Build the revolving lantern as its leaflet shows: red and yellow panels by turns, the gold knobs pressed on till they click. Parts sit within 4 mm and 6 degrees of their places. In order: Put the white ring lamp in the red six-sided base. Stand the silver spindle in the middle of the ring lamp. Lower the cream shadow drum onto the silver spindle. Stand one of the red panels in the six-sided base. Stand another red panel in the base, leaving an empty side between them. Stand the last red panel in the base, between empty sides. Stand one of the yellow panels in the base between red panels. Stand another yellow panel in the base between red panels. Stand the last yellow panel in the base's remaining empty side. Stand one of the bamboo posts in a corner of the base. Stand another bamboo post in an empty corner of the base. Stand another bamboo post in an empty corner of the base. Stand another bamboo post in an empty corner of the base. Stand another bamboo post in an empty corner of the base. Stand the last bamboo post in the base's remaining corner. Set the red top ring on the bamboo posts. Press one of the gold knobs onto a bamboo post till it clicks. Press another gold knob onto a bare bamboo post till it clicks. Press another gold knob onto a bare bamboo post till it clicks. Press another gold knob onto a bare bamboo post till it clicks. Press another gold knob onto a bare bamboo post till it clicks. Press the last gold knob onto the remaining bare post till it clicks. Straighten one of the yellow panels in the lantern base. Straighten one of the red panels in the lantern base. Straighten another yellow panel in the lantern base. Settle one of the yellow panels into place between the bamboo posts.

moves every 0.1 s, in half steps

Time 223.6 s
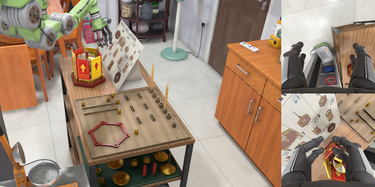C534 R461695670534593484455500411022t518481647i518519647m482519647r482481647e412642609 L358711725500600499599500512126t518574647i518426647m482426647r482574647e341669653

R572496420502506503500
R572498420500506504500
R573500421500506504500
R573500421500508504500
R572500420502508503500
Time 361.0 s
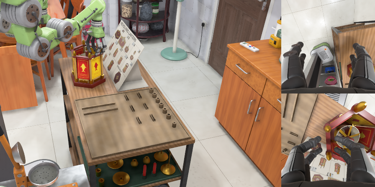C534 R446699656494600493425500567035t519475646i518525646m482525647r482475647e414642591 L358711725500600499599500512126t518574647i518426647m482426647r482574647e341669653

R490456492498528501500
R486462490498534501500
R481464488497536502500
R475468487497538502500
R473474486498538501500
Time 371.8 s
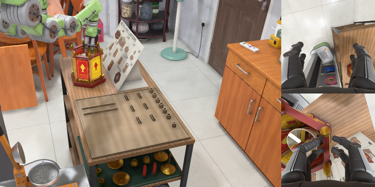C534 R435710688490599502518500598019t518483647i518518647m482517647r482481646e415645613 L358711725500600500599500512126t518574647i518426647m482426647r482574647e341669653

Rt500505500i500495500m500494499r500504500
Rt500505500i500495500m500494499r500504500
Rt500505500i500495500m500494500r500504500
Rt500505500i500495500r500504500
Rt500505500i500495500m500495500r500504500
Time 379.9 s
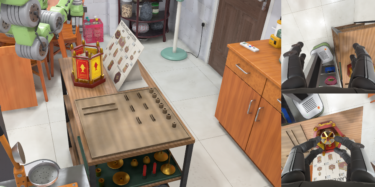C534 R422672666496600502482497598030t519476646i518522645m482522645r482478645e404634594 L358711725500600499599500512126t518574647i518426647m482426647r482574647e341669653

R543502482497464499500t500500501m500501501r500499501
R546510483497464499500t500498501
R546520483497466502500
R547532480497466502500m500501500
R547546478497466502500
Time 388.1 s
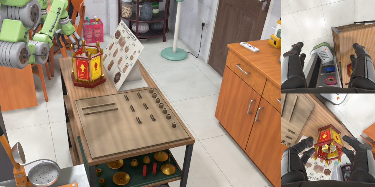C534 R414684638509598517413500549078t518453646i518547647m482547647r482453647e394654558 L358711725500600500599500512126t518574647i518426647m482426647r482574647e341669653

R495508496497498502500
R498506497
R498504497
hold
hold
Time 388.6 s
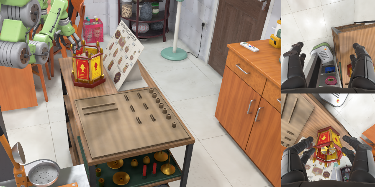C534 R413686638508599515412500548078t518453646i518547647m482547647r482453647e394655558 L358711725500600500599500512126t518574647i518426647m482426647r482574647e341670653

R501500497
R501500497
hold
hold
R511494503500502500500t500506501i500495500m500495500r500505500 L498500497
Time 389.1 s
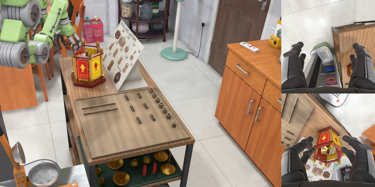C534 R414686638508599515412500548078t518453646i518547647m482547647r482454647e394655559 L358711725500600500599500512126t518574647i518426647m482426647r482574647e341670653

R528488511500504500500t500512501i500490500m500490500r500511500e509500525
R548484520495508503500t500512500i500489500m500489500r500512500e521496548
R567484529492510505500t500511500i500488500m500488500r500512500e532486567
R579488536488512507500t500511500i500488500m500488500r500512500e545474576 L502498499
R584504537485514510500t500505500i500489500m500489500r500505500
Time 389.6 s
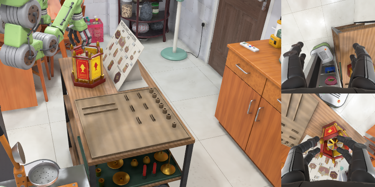C534 R430683646504600507417500556043t518472647i518530647m482530647r482470647e400651573 L358711725500600500599500512126t518574647i518426647m482426647r482574647e341670653

R578524541487514510500t500505500i500494500m500494500r500506500
R568540545491514508500t500503499i500497499m500497499r500504499e548488566
R550554539491512508500t500508498i500493498m500493498r500509498e540492557
R535560530489508509500t500502499i500497499m500497499r500502499e536504550 Le501498502
R518558514492506505500t500499500i500500501m500500501r500500501
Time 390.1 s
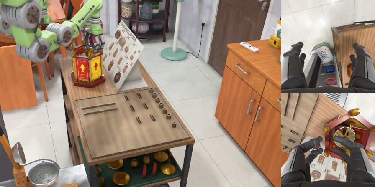C534 R445696656494600494423500564029t518477646i518523646m482523646r482477646e413648591 L358711725500600500599500512126t518574647i518426647m482426647r482574647e341670653

R506550506495504503500i500503501m500502501
R499548498
R498544497i500501500m500501500
R497542495
R498536497
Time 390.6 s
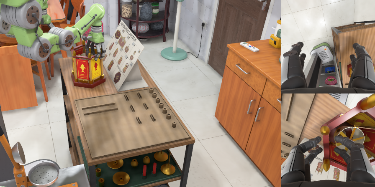C534 R445708656493599492424500565034t518475646i518525647m482525647r482475647e414654593 L358711725500600500599500512126t518574647i518426647m482426647r482574647e341669653

R501522497
hold
hold
R498498497
hold
hold
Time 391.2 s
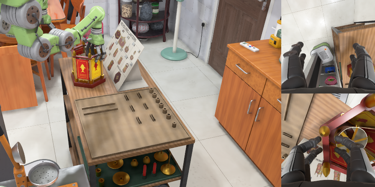C534 R445710657493599492424500565034t518475646i518525647m482525647r482475647e414655592 L358711725500600500599500512126t518574647i518426647m482426647r482574647e341669653

hold
R500496496
hold
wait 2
Rt500504501i500495500m500495500r500506500
hold
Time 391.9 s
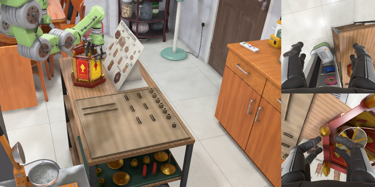C534 R445710656494599492424500565033t518476646i518524647m482524647r482476647e414655592 L358711725500600500599500512126t518574647i518426647m482426647r482574647e341669653

Rt500504501i500495500m500495500r500506500
Rt500506500i500494500m500495500r500506500
Rt500506500i500495500m500495500r500506500
Rt500506500i500494500m500495500r500506500
Rt500506500i500494500m500494500r500506500
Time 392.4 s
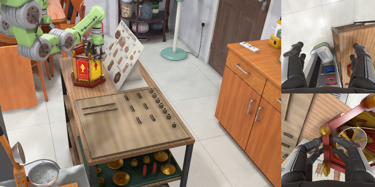C534 R445710657493599492424500565016t518485647i518516647m482516647r482486647e414655592 L358711725500600500599500512126t518574647i518426647m482426647r482574647e341669653

Rt500506500i500494500m500494500r500506500
Rt500506500i500494500m500494500r500506500
Rt500506500i500494500m500494500r500506500
Rt500506500i500494500m500494500r500505500
Rt500503498i500496498m500496498r500504498
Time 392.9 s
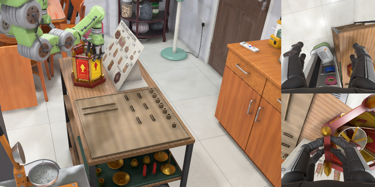C534 R445710657494599492424500565002t518492648i518510648m482510648r482492648e414655592 L358711725500600500599500512126t518574647i518426647m482426647r482574647e341669653

Rt500506496i500491495m500491495r500509495
Rt500509495i500486493m500487493r500514493
Rt500510495i500486493m500486493r500515492
Rm500487494r500514493
hold
R501498494
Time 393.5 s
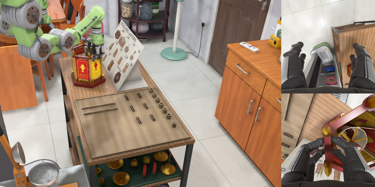C534 R445710656493599492424500565000t518493646i518509646m482509646r482493647e414655592 L358711725500600500599500512126t518574647i518426647m482426647r482574647e341669653

R505496492
hold
R501496494
hold
R501498497
hold
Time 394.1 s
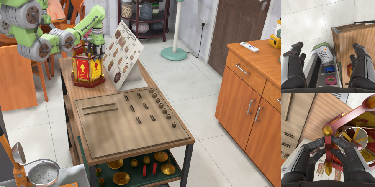C534 R446710656493599492424500565000t518493646i518509646m482509646r482493647e414655592 L358711725500600500599500512126t518574647i518426647m482426647r482574647e341669653

hold
hold
R498498497500508500500
R498498497500518500500
R500502496500524500500
R501504497500524500500
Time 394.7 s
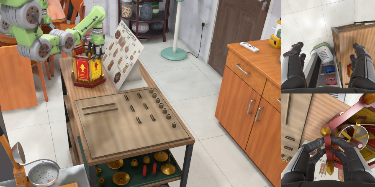C534 R446710656493599493431500573000t518492647i518508646m482511647r482494646e415656592 L358711725500600500599500512126t518574647i518426647m482426647r482574647e341669653

R501504497500516500500i500489495m500485494r500511495
Rr500509496
hold
hold
Rt501506498i500495498m500491497r500504498
Rt500499500i500499500m500499500r500501500
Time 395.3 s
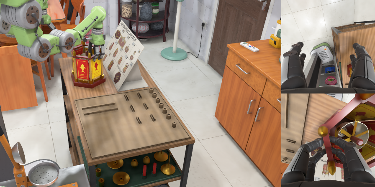C534 R446710656492599494436500577000t518491647i518507646m482512647r482496646e415656592 L358711725500600500599500512126t518574647i518426647m482426647r482574647e341669653

Ri500501500m500501500r500499500
Rt500499500i500502500m500501500r500498500
Rt500499500i500502500m500502500
Rt500498500i500503500m500502500r500497500
Rt500491499i500509500m500508499r500489500
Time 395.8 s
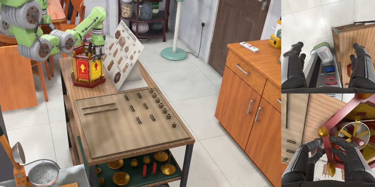C534 R446710656492599493437500577007t518487647i518510646m482515648r482492646e415657592 L358711725500600500599500512126t518574647i518426647m482426647r482574647e341669653

Rt501491499i500511500m500508499r500487500
Rm500505499
Rr500493501
hold
hold
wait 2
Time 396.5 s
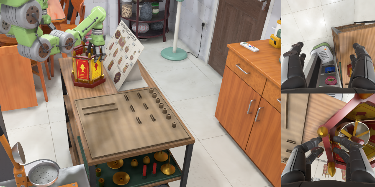C534 R446710656492599493437500577026t519479646i518521646m482521646r482479647e415657592 L358711725500600500599500512126t518574647i518426647m482426647r482574647e341669653

R498496497500490500500t500494500i500506500m500506500r500494500
R498494497500480500500t500488500i500512500m500511500r500488500
R498494497500478500500t500484500i500517500m500516500r500484500
R501490497500480500500t500483500i500518500m500518500r500482500
R501476497500486500500t500485500i500516500m500516500r500484500
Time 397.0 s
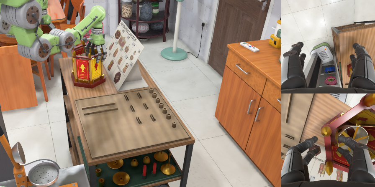C534 R446709656493599492426500567058t518462647i518536646m482536647r482464647e415655592 L358711725500600500599500512126t518574647i518426647m482426647r482574647e341669653

R498462497
R498452497502498499500
R495448496
R486446492505496497500
R471446487507490493500
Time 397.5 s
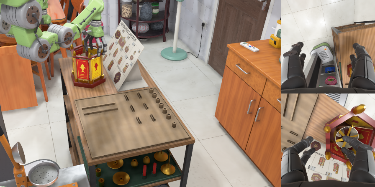C534 R444697655495600494423500564078t519453647i518546646m482546647r482453647e413650591 L358711725500600499599500512126t518574647i518426647m482426647r482574647e341669653

R448448473513488490500
R428452460516490488500
R413466448519488488500e439518413
R410478443520484487500e442534407 Le501496502
R416484444519484488500
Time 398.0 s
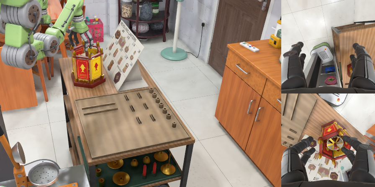C534 R428687647505599509417499556078t519453647i518546646m482547647r482453647e399654571 L358711725500600499599500512126t518574647i518426647m482426647r482574647e341669653

R427488451512486493500
R448494466503492498500
R467500481496496500500e492504486 Le500498500
R482504490
R493508497497500502500
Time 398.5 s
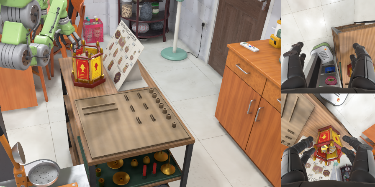C534 R414685638509598516412500548078t519453647i518546646m482547647r482453647e394658560 L358711725500600499599500512126t518574647i518426647m482426647r482574647e341669653

R500508496
R500504496
hold
hold
hold
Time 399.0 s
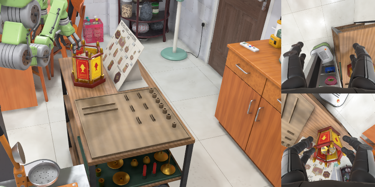C534 R414686638508598515412500548078t519453647i518546646m482547647r482453647e394659561 L358711725500600500599500512126t518574647i518426647m482426647r482574647e341669653

hold
hold
R506490499502494499500
R514480503503488498500
R530472510503480498500
R543466516502472499500
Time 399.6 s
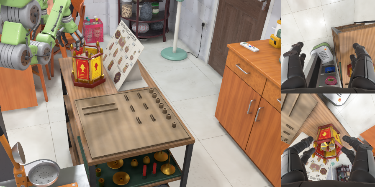C534 R418682640507598518407500538078t519453647i518546646m482547647r482453647e395657562 L358711725500600500599500512126t518574647i518426647m482426647r482574647e341669653

R551470518502468499500
R553478514500466500500
R553486505500466500500
R549494495499466498500
R542502488501466497500e510492505 Le501508502
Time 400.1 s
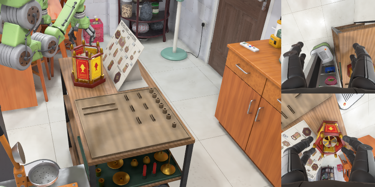C534 R432678643501598518400500506078t519453647i518546646m482547647r482453647e401651568 L358711726500600499599500512126t518574647i518426647m482426647r482574647e341669653

R536508482502464499500
R533512477502466499500
R531514474501466497500
R525514472501468497500
R519514474499474498500
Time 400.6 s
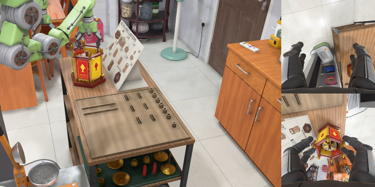C534 R440681637496598519403501475078t519453647i518546646m482547647r482453647e404651566 L358711725500600499599500512126t518574647i518426647m482426647r482574647e341670653

R515518479498480501500
R509520485497486502500
R504516491
R501510494
R501506497
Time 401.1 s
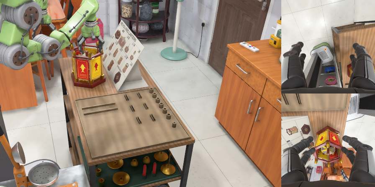C534 R442686635494598517406500467078t519453647i518546646m482547647r482453647e404652565 L358711725500600500599500512126t518574647i518426647m482426647r482574647e341670653

R499504498
hold
hold
hold
hold
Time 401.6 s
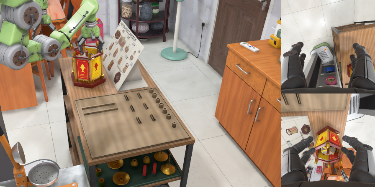C534 R442686635494598517406500467078t519453647i518546646m482547647r482453647e404652565 L358711725500600500599500512126t518574647i518426647m482426647r482574647e341670653

hold
hold
hold
hold
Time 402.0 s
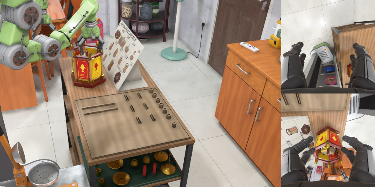C534 R442686635494598517406500467078t519453647i518546646m482547647r482453647e404652565 L358711725500600500599500512126t518574647i518426647m482426647r482574647e341670653

hold
hold
hold
hold
hold
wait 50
done
